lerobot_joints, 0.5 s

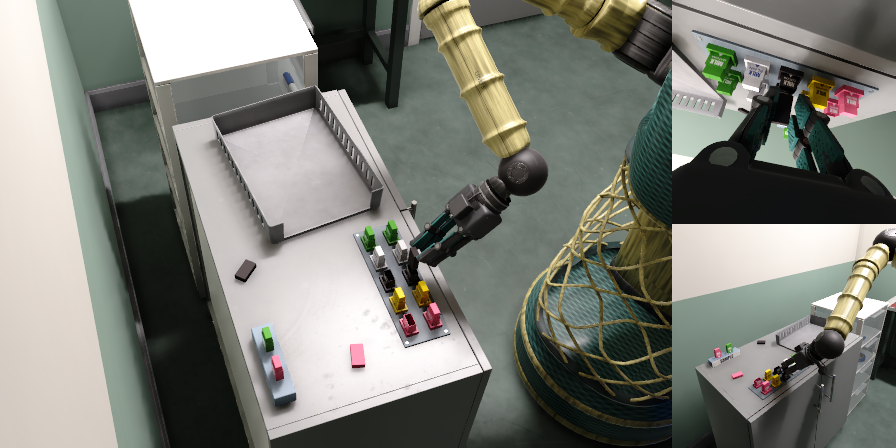R joints 125 42 45 134 -129 -76 -60, 674 -211 85, 65 -26 -71, 37 93 0, 23. Torso joints 533. Base. Camera 1398 350 1264, -41 -47 -78, -77 64 2
{"j1.pos": 125.2, "j2.pos": 42.2, "j3.pos": 45.2, "j4.pos": 134.0, "j5.pos": -128.5, "j6.pos": -75.8, "j7.pos": -60.2, "grip.pos": 20, "t1.pos": 533.2, "forward.pos": 0.0, "left.pos": 0.0, "turn_left.pos": 0.0}

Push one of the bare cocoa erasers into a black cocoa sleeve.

{"j1.pos": 124.1, "j2.pos": 42.1, "j3.pos": 44.5, "j4.pos": 133.9, "j5.pos": -130.3, "j6.pos": -75.3, "j7.pos": -58.8, "grip.pos": 13, "t1.pos": 533.2, "forward.pos": 0.1, "left.pos": 0.0, "turn_left.pos": 0.0}
